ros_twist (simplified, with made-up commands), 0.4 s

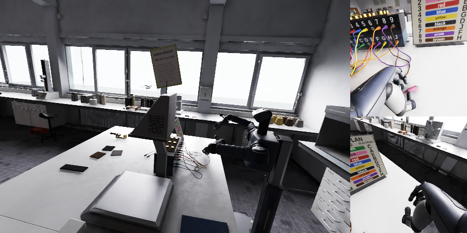R 458 -360 219, 30 37 -88, 64 -76 -10, 7, tips 17 31 106, 18 63 108, 6 44 74, -10 40 66, -21 39 59. L 494 -153 10, 27 -38 -89, -80 -59 0, 11, tips 17 -28 106, 18 -65 107, 6 -43 74, -10 -40 66, -21 -39 60. Base. Camera 274 1318 761, 37 -89 -25, -91 -40 7

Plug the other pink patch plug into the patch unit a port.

right_twist: {linear: {x: 0.000, y: 0.000, z: 0.000}, angular: {x: 0.00, y: 0.00, z: 0.00}}
right_gripper: {position: 0.007}
right_thumb: {thumb_x: 0.000, thumb_y: 0.000, thumb_z: 0.000}
right_index: {index_x: 0.000, index_y: 0.000, index_z: 0.000}
right_middle: {middle_x: 0.000, middle_y: 0.000, middle_z: 0.000}
right_ring: {ring_x: 0.000, ring_y: 0.000, ring_z: 0.000}
right_little: {little_x: 0.000, little_y: 0.000, little_z: 0.000}
left_twist: {linear: {x: 0.001, y: -0.004, z: -0.036}, angular: {x: 0.00, y: 0.00, z: 0.00}}
left_gripper: {position: 0.011}
left_thumb: {thumb_x: 0.000, thumb_y: 0.000, thumb_z: 0.000}
left_index: {index_x: 0.000, index_y: 0.000, index_z: 0.000}
left_middle: {middle_x: 0.000, middle_y: 0.000, middle_z: 0.000}
left_ring: {ring_x: 0.000, ring_y: 0.000, ring_z: 0.000}
left_little: {little_x: 0.000, little_y: 0.000, little_z: 0.000}
cmd_vel: {linear: {x: 0.000, y: 0.000}, angular: {z: 0.000}}
